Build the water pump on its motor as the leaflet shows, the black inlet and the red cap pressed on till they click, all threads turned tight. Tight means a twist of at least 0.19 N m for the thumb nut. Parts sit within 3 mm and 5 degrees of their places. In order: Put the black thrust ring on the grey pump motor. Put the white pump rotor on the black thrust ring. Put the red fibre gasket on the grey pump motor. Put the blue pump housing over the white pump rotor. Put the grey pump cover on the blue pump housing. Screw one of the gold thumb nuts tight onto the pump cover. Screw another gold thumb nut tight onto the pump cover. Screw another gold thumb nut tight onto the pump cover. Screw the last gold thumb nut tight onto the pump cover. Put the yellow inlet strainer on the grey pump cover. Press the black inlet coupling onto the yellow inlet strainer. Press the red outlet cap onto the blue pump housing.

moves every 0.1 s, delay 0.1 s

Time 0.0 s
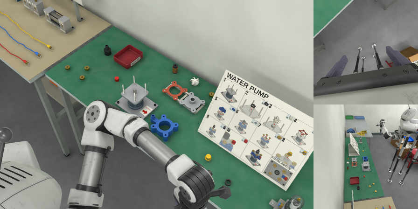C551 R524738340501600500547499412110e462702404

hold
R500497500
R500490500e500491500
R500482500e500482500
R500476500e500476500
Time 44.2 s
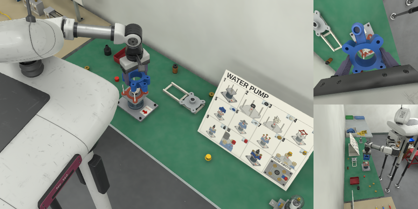C551 R478765500500600500424500435075e389695487

R494515509500484500500
R497509504500492500500
hold
hold
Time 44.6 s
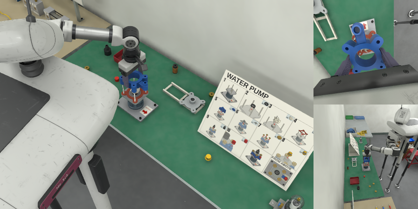C551 R476770502500600500435500424075e388696487

R501499499500500500500
hold
hold
hold
R499503500
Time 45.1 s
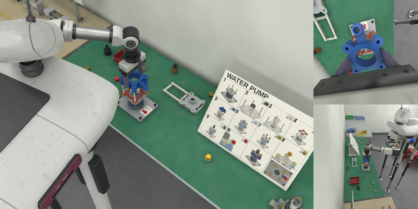C551 R476769502500600500435500424075e388695487

R499506501
R499509501
R500510500
R500516499
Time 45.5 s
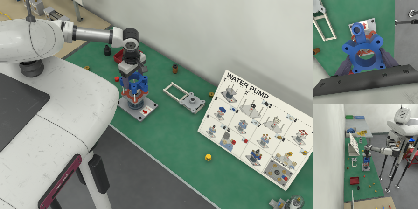C551 R476772502500600500435500424075e388696488

R500522500
R500527500
R500527500
R500521499
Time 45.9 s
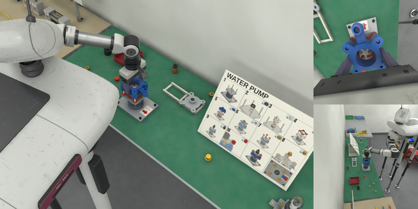C551 R476783502500600500435500424075e389701490

R500512500
hold
R500501500
hold
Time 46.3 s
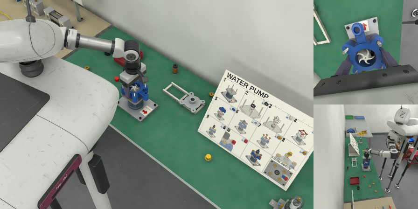C551 R476786502501600500435500424075e389703491

hold
R500501500500500501513
hold
hold
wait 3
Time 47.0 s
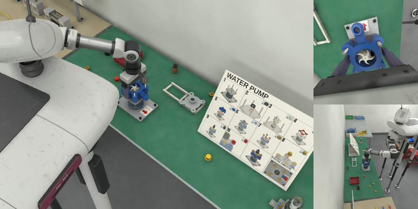C551 R476786502500600500435500424088e390703491

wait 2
R500488500
R500476500
R500468500
R501469500500500500460
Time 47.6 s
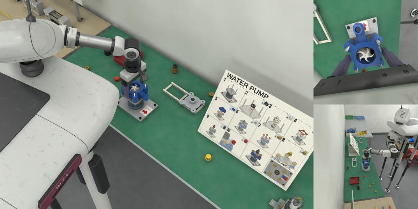C551 R476780502500600500435500424088e389699489

R507475500500500500460
R516483500500500500460e512496506
R533490500
R549494500500499500464
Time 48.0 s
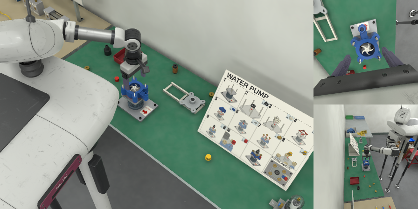C551 R480771502500600500434500424074e394696491

R560500500500498500500
R565507501500498500500
R565516502500498500500
R563525502500497500500
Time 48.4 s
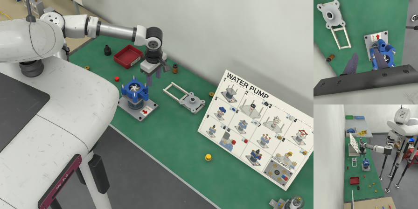C551 R504771502500600500436500423045e418698501

R560531502
R558534501501497499500
R554534500
R548532499
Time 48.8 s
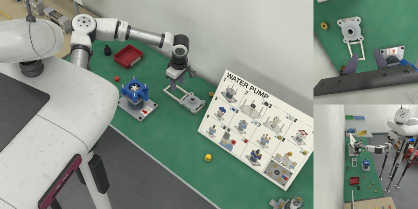C551 R528783503500600500439499420045e442706504

R535527499
R522521500
R509511501
R503504501
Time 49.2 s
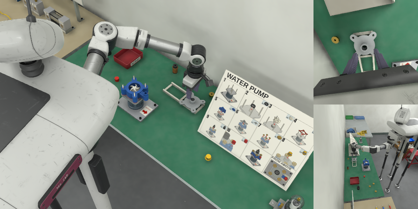C551 R540792502500600500440500420045e452712504

hold
hold
R499510499
R499521499
R499528499
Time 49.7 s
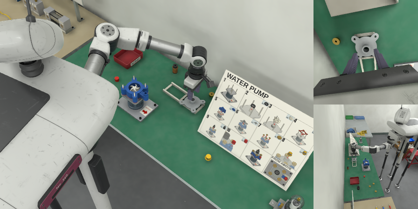C551 R541796502500600500440500420045e453714504

R500526500
R500517500
R500508500
hold
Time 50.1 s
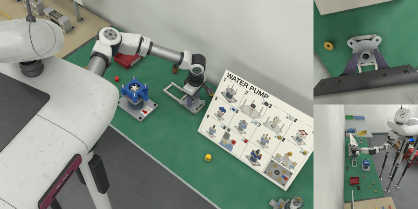C551 R541804502500600500440500420045e454718504

hold
hold
R500500500500500501472
hold
R500500500500500500500
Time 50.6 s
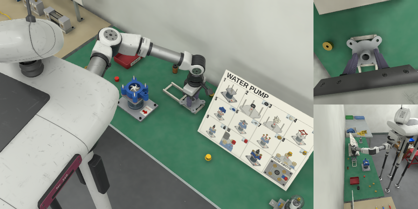C551 R541805502500600500440500420045e455718504

hold
hold
hold
hold
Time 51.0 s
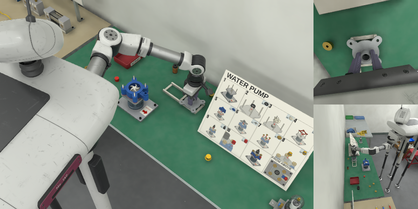C551 R541805502500600500440500420026e454718504

hold
R500492500
R498482500
R491471499e486487502
R482464498e478481502
R471455497500499500500
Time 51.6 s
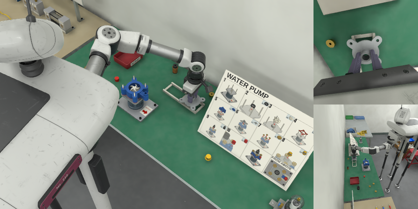C551 R540799502500600500440500420026e452715504

R463449496
R455448497499499500500
R450452498499499500500
R444460500499498501500
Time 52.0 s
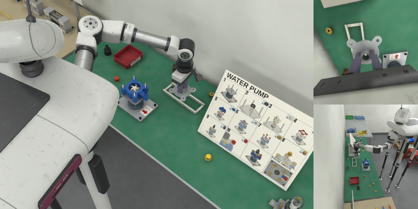C551 R526780501501600501440501420026e437703504

R439469501
R435480502e435488483
R433489503500499500500e433495479
R435498503
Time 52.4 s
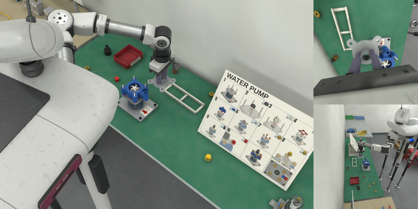C551 R499766501500600500442500419026e406694496

R441505503
R456509502
R473511501
R488508501
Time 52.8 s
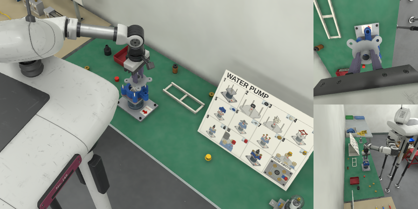C551 R478768502500600501442501418026e389695488

hold
hold
R500500500
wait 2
R501503500499499500500
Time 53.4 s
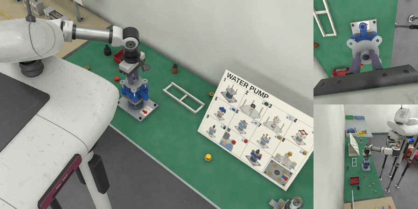C551 R476770502500600500442500418026e388695487

R501507499
R501509499
R500509500
R500511500
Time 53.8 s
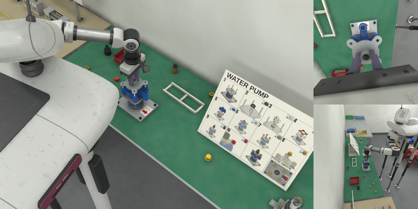C551 R476773502500600500443500418026e389697488

R500513500
R500512500
R500508500
R500504500
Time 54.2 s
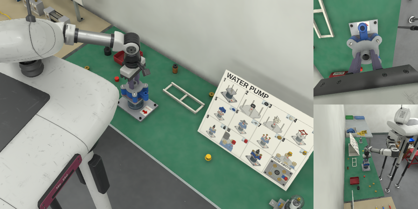C551 R476777502500600499443499418026e389698489

hold
R500501500500500500500
hold
hold
R500501500499500500513
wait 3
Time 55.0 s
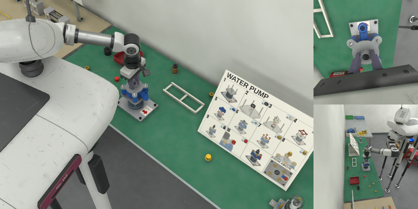C551 R476778502500600500443500418026e389698489

hold
hold
hold
hold
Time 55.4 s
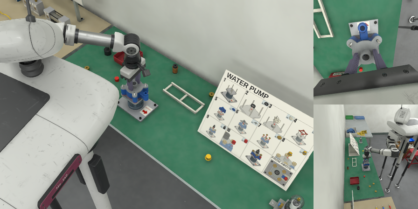C551 R476778502500600500443500418039e389699489

R500490500
R500482500500500500503
R496480503
R490486507
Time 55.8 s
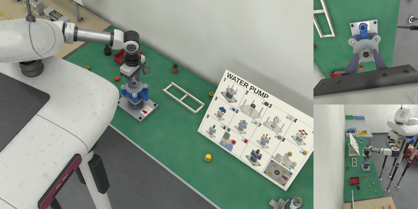C551 R476773502500600500443500418039e389697488

R477491516
R465495523e473505482
R453498531
R447501535
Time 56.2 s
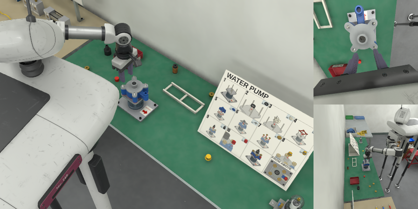C551 R464770511500600500443500418042e379697481

R444506536
R443511534
R444519531
R445525529
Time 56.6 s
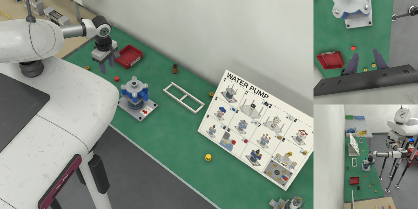C551 R444773523500600500443500418042e371700474

R446529529
R447528530e487523491
R447526532500500500500
R447523534
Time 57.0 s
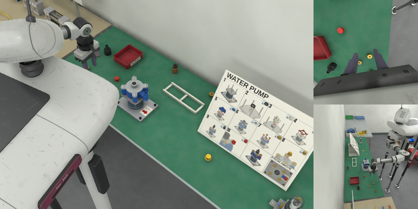C551 R423784535500600500443500418042e364707469

R447521536
R448520536
R451519535
R456518532
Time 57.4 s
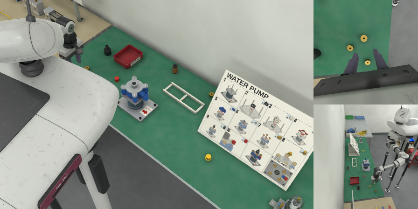C551 R399793551500600500443500418042e363717470

R468515524
R480513515
R492507508
hold
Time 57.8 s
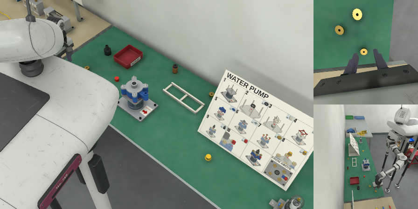C551 R389798558500600500443500418042e365721473

hold
hold
hold
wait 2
R500510504
